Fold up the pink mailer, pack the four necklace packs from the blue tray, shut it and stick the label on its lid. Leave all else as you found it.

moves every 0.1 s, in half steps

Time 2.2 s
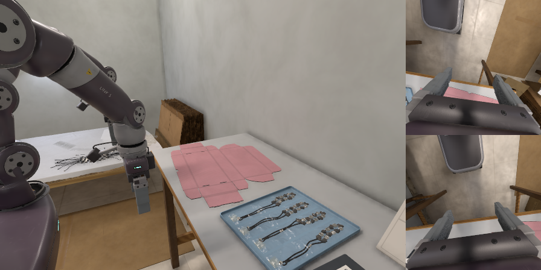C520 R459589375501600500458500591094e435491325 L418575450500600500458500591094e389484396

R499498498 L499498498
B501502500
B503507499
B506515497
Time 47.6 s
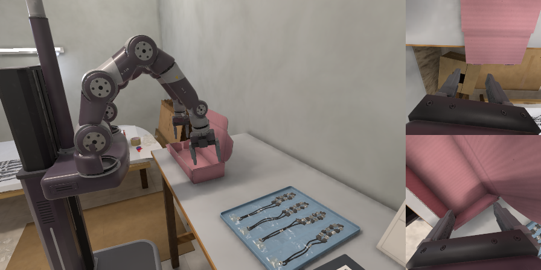C520 R503606461514599508599486500088e453497435 L463620573500600500404500473058e427512542

B487479542
B492486527
hold
hold
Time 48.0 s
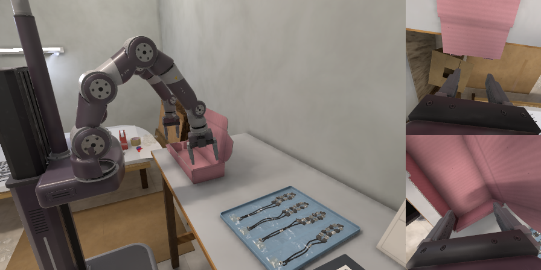C520 R501606463513599509599486508088e454498435 L452620572500600500406500465058e419512539

hold
hold
hold
hold
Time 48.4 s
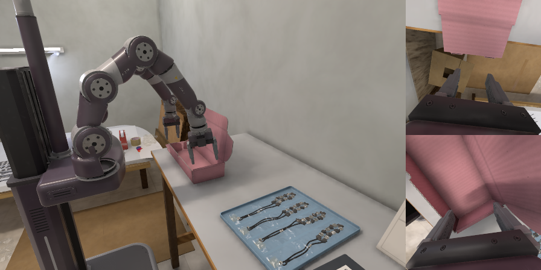C520 R501606464513599509599486508088e454498435 L452620572500600500406500466058e419512539

hold
hold
R512510487497488497500 L506496493
R523522475491476495500 L514496485500502500500
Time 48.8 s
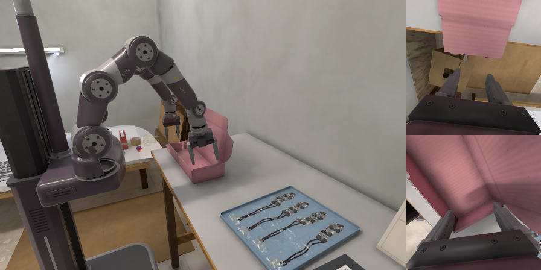C520 R502607463514599508598486511088e455499435 L453620572500600500406500465058e419512539

R520524480493482496500 L519496482500504500500
R509520490 L517496484
R499518496 L508496492
R495522497
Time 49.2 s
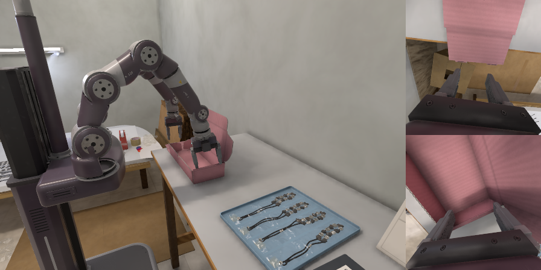C520 R505611461516599507597483520088e458501435 L456620569500600500406500467058e421512537

R497522497
hold
hold
hold
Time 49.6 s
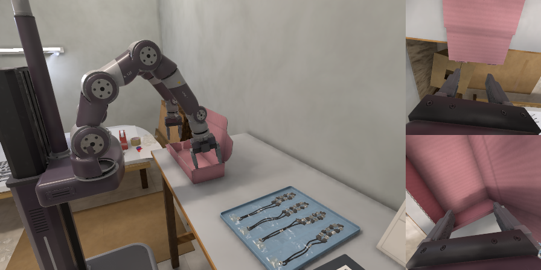C520 R505611461518598507596481520088e457501435 L456620569500600500406500467058e421513537

hold
L503496497
L505494495
hold
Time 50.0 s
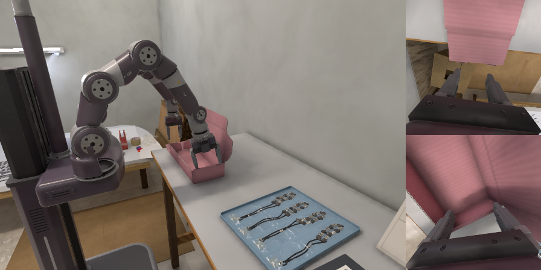C520 R505611461518598507596481520088e457501435 L456619569500600500406500467058e421512537

hold
hold
L499518498499500504500
L499534498498500508500
L499530496498500508500
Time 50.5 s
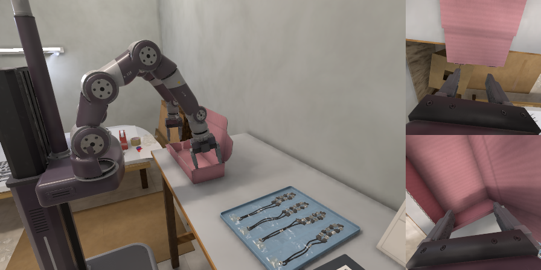C520 R505611461518598507596481520088e457501435 L456623569497600499406497467058e423515538

L503514497498502506500
L504504493
L505500489
L506498487
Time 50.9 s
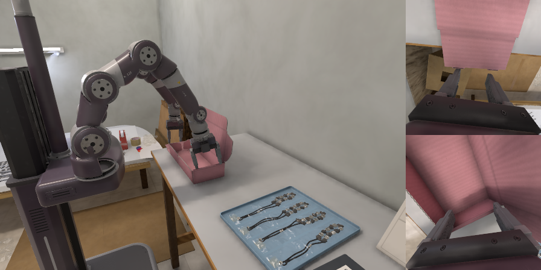C520 R505611461518598507596481520088e457501435 L456625568495600498405494468058e424517538

L507498489
L505498491498502499500
L505498491
hold
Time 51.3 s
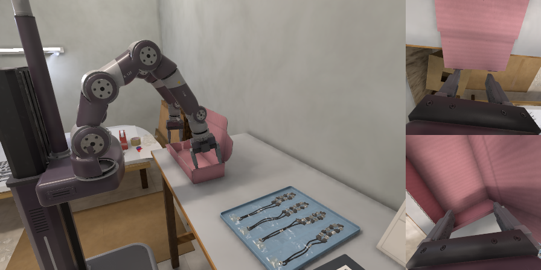C520 R505611461518598507596481519089e457501435 L457625567495600498405494468058e424517538

hold
L505496491505500491500
L505494489507498481500
L505492489508500479500
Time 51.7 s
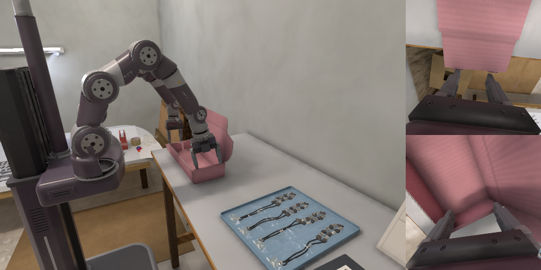C520 R505611461518598507596481519089e457501435 L457624567501600501406501466058e423514536

L505494489505500481500
L506496487501490488500
L506498485500478494500
L505500489497478497500
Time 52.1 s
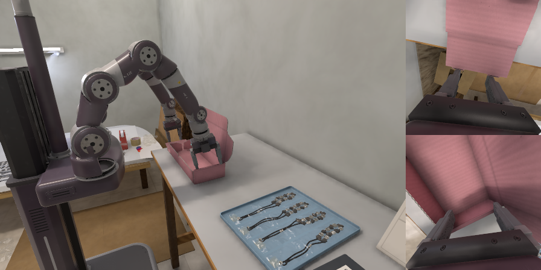C520 R505611461519598507596481519089e457501435 L457623566510599506410511458058e420511534

L505498491496482499500
L505486491496484499500
L507472489496486501504
L510462486495490503500
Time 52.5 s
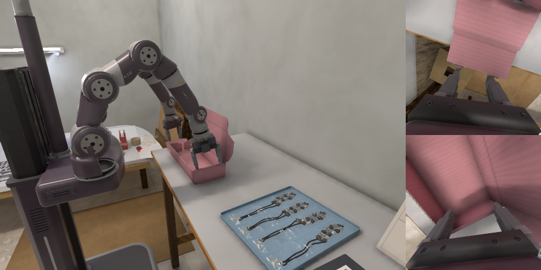C520 R505611461519598506596480519089e457501435 L457620565509599505415510449063e419509533

L510458484497494505503
L514454479497498505500
L517452474497500505504
L521450468500500500500
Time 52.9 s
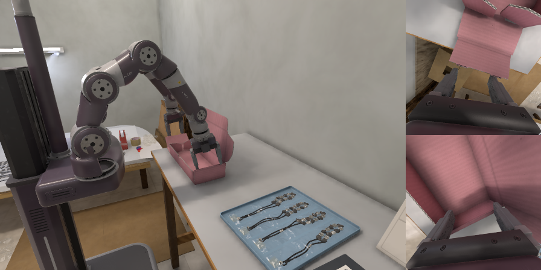C520 R505611461519598507596480519089e457501435 L460611561505600503415506448070e418505529

L522450463501500496504
L524452457502498494500
L525456455502498492504
L526464451502496492500
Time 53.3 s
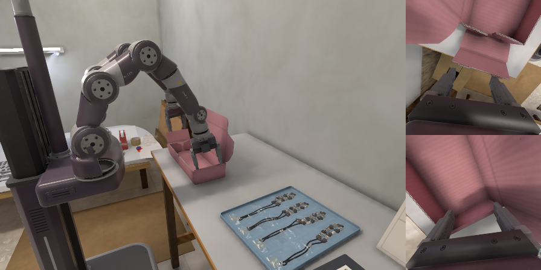C520 R505611461519598507596481519089e457501435 L464600553509599505415510448078e415498522

L528472450502492492500
L529482448503490490500
L527490445501488490504
L525498445500488492500
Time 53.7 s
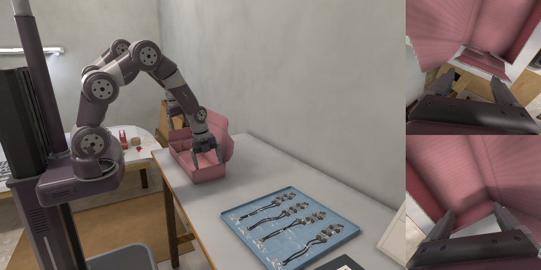C520 R505611461519598507596481519089e457501435 L470596542515599507420517443082e414495514

L522506450500490492500
L518516455501488490500
L515522460501484490506
L513528466498482493500
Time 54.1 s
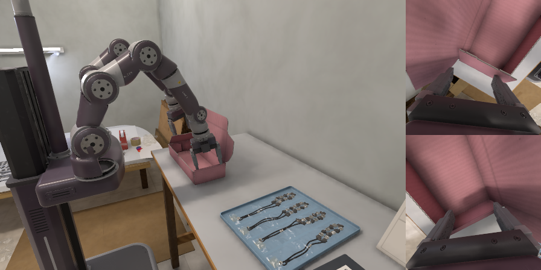C520 R505611461519598507596480519089e457501435 L473599532521597510427522435088e414495510

L512532472497482495500
L505534481496480493500
L499536487497476489500
L493534502495472488500
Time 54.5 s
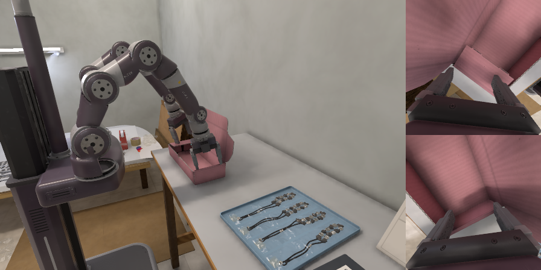C520 R505611461519598507596480519089e457501435 L474606528525596511439524425087e417498509

L493534512494470492500
L496534515497474497500
L501538513501480502500
L506538510502486507500
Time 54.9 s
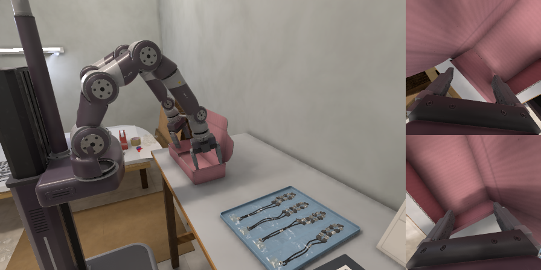C520 R505611461519598507596480519089e457501435 L474612530525596513455524414088e420502510

L508536508503498511500
L507526512507516512500
L507514514509532513500
L505506514508534510500
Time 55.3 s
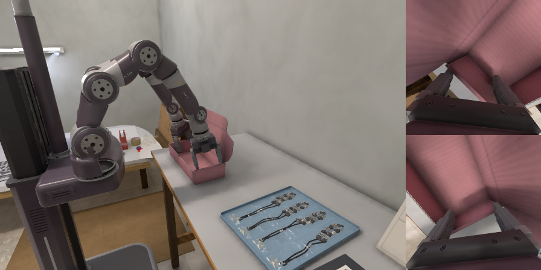C520 R505611461519598507596480519089e457501435 L476617531519597515447523418088e425506511

L499508512508534510500
L499508510507530506500
L502510507507524506500
L503510505505518503500
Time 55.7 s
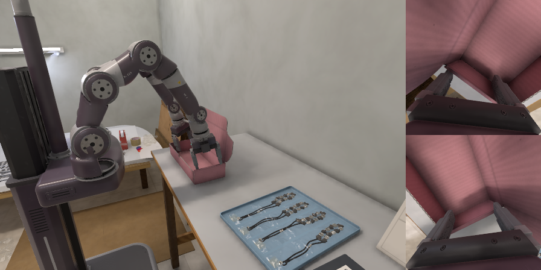C520 R505611461519598507596480519089e457501435 L476617533517597514435522428088e426506513

hold
L498508499
hold
L498508499505510505500
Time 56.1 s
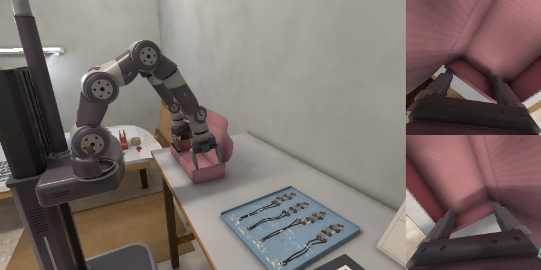C520 R505611461519598507596480519089e457501435 L476617533518597514434523428088e426506513

L497506497502494501500
L494502492499476496500
L492488492506478487500
L496470493517494482500
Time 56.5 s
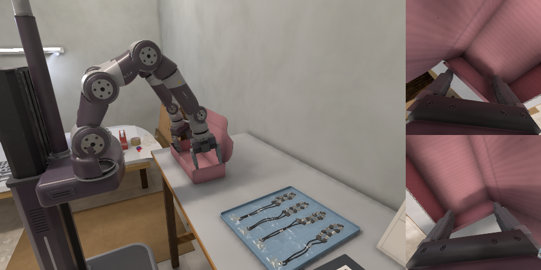C520 R505611461518598507596481519088e457501435 L475617532520596518446526420088e424506511

L496462491522504481500
L500472492522514489500
Re515512506 L506488493520530501500e460524479
L510500494520540512500
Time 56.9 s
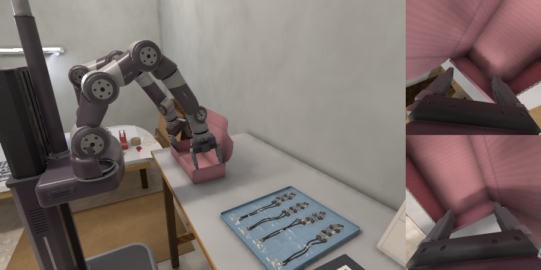C520 R505611461518598507596481519089e458501435 L474611531531590529440542432088e413507504

L510502494519542515500
L507504496510530515500
L500512500502514517500
L498518501495502517500
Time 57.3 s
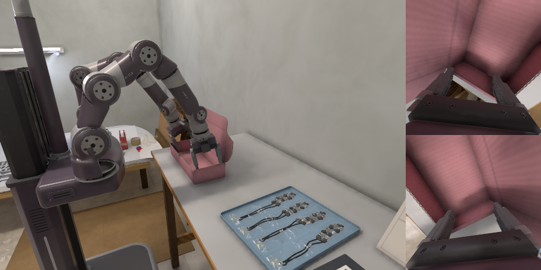C520 R505611461518598507596481520089e457501435 L476612530527591530422539451088e416508504

L498520501493500517500
L498520501494500513500
hold
hold
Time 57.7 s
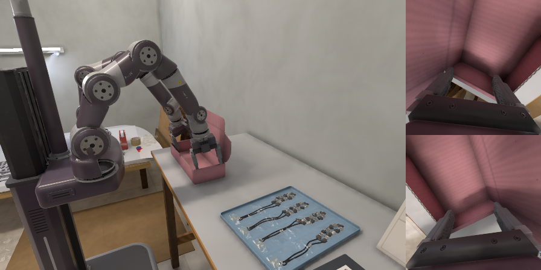C520 R505611461519598507596480520089e458501436 L476613530521593528420534450088e420507505

hold
R491496502 L498496499
R489474501497498512460 L497474497494500509460
R489460495494488515460 L491456494483506516460
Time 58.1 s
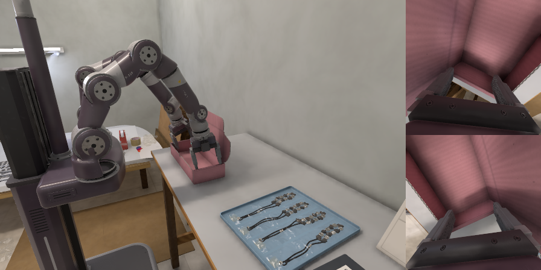C520 R505610461515599506597484520087e456500435 L476611530519594527419531450073e419505505

R483454485493478517460 L480448490470514525467
R480460480491472518484 L476450489463520529500
R484466481491472518500 L478456490466520528500
R490478489493482512500 L488472493477514517500
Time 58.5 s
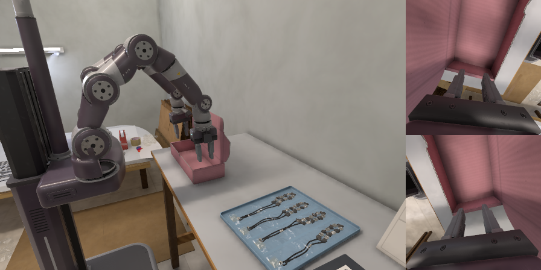C520 R502601458502600502592497538040e455497432 L472601528503600504410505457040e419500510

L495488497
hold
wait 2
L498500499
R501498498 L496500499
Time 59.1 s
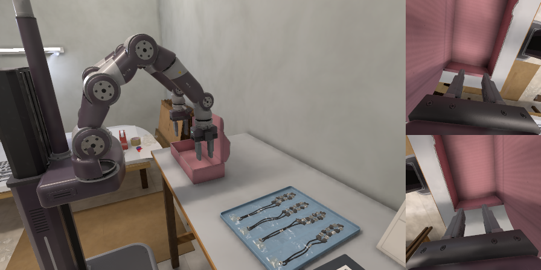C520 R501600457500600500591500541040e455497433 L471600527500600500409500459040e419500511

R501498496 L496502501
L496500501
hold
hold
hold
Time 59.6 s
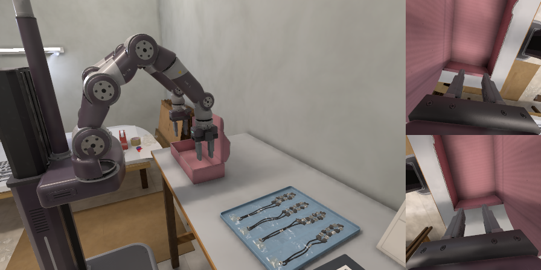C520 R501600457500600500591500541040e455497432 L471600528500600500409500459040e419500511

R498496499e502498501 L498496499e506496502
R498488499e502490501 L499488498e506488502
R498474499e502478501 L499476498e504478501
R498464499e500468500 L498464499e500470500
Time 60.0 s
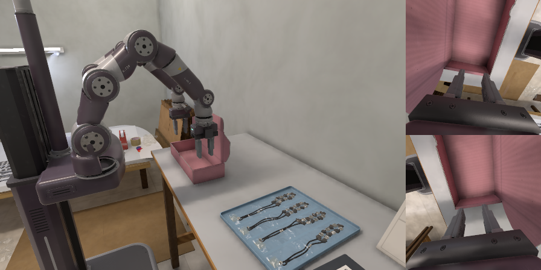C520 R501596457500600500591500541040e455494432 L471596527500600500409500459040e419497511

R498454499e497462497 L498452499e498464499
R498458499e498466499 L498456499e500464500
R498464499e502468501 L500466500e504468501
R498466499e502468501 L498468499e504470501
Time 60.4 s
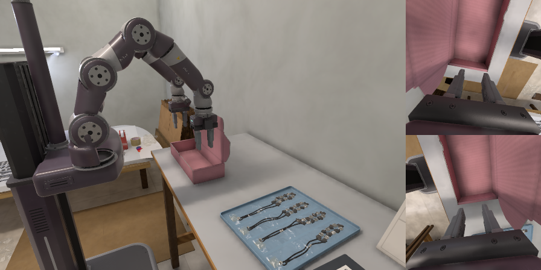C520 R501588457500600500591500541040e455487432 L471588528500600500409500459040e418489510

R500464500e502466501 L498464499e502468501
R498468499e504468501 L498466499e502470501
R498466499e502468501 L498466499e504470501
R498464499e500468500 L498464499e502468501
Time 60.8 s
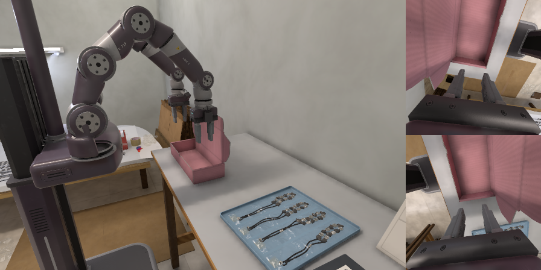C520 R502580457500600500591500541040e455480432 L471581528500600500409500459040e418482510

R498466499e502468501 L498466499e504470501
R499466498e502468501 L498466499e504468501
R499464498e502468501 L498464499e504468501
R498466499e502468501 L498466499e504470501
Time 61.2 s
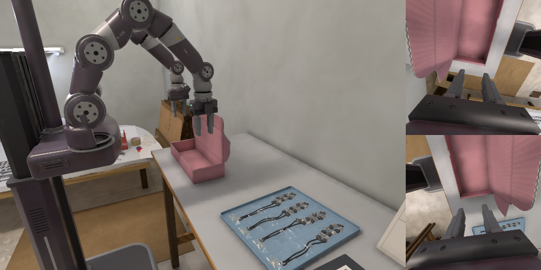C520 R502573457500600500591500541040e455472432 L471573528500600500409500459040e418475510

R498468499e504468501 L498468499e504470501
R498466499e502468501 L498466499e502468501
R498464499e502468501 L498464499e502468501
R498464499e502468501 L499464498e502468501
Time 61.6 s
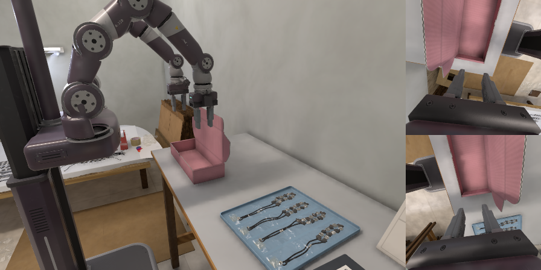C520 R501566457500600500591500541040e455465432 L471566528500600500409500459040e418467511

R498466499e502468501 L499466498e504470501
R498466499e502470501 L498466499e504470501
R498468499e502470501 L498468499e504470501
R498472499e504472501 L498472499e504472501
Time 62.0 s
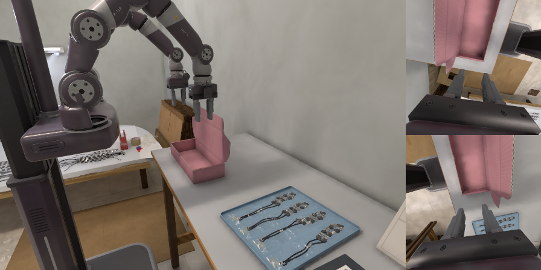C520 R502559457500600500591500541040e455458432 L471559528500600500409500459040e418460510

R498480499e507476504 L498480499e508476502
Re506486502 Le506486502
hold
hold
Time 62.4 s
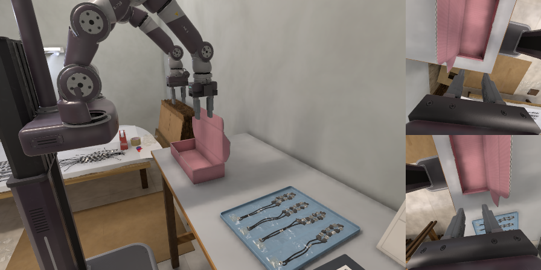C520 R502558457500600500591500541040e456455433 L471558528500600500409500459040e419457511

hold
hold
B500498500
B500489499
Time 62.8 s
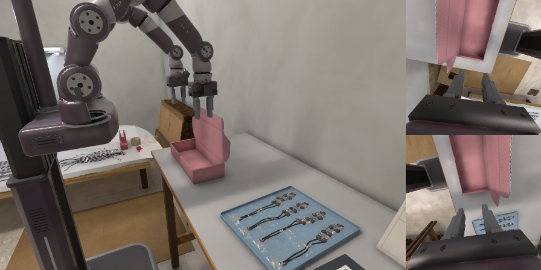C520 R502558457500600500591500541040e456455432 L471558527501600500409500459040e419457511

R499498498 L499496498 B501475497
B501463495
B501462495
B501472496
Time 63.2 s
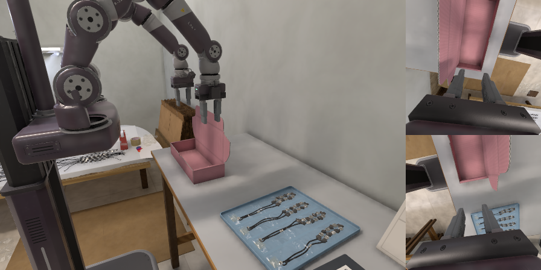C520 R509558440500600500592500540040e461455419 L479558511500600501408500460040e426457498

hold
hold
hold
hold
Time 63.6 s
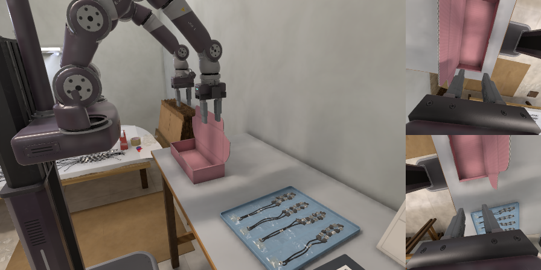C520 R508557442500600499592500540040e462455417 L478558514501600499408500460040e427457496

hold
hold
hold
hold
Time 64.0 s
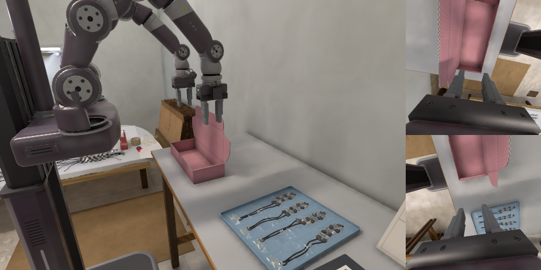C520 R509558440500600500592500539040e462455417 L479558511500600500408500460040e427457496

hold
hold
R524530463500506500497 L490496506500524500500
R553562427500514500500 L480494513500546500500
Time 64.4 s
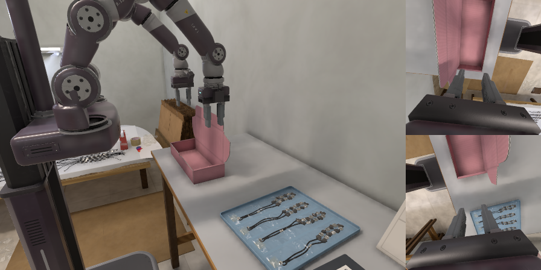C520 R512562436500600500593500537037e464456416 L477557513501600500404500471040e427457496

R563576411500518500500 L477494517500556500500
R560572415501518498500 L479494517500556500500
R551564427499524498500 L474494518500556500500
R539554440499534498500 L474492518500556500500
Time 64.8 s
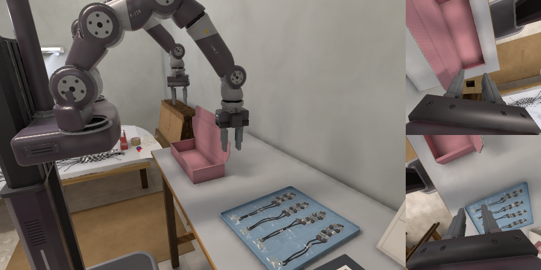C520 R525577419499600500598501521037e478467410 L473556517501600500401501513040e423455497

R528540458499546498500 L474492518500556500500
R521532468499552498500 L474494518500556500500
R517528474499554498500 L474494518499556502500
R517528476500554500500 L474494518499556502500
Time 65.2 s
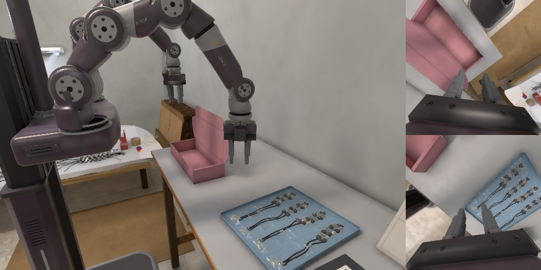C520 R529584413500600500598500483037e484474406 L468555521500600499415501552040e420454499

R517528474500554500500 L476494519500556500500
R517528474498556499500 L477494517500556500500
R517528474499556498500 L474494518500556500500
R517528476501554498500 L474494518500556500518
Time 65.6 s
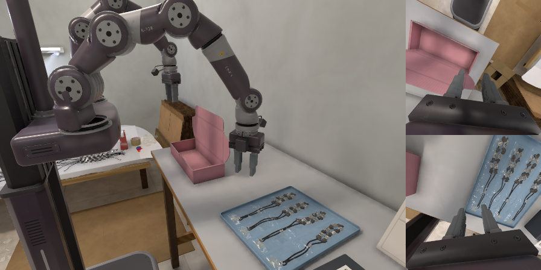C520 R533591407500600500583500444037e488480403 L463554525501600499443501582043e417452500

R515530475500554500500 L476494519502556501500
R517528474500552500500 L477494517502554501500
R517528474499554498500 L474494518500556500500
R515526475499550498500 L474494518500556500500
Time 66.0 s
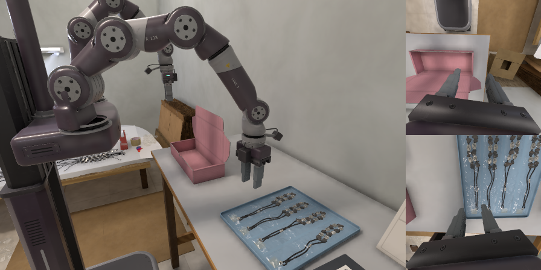C520 R537597402500600500555500417037e492486400 L459553529501600500481501598058e414451501

R508514486500532500500 L476494519500556500500
R503504495500512500500 L476494519499558502500
L474494520499556502500
L474494518500556500500
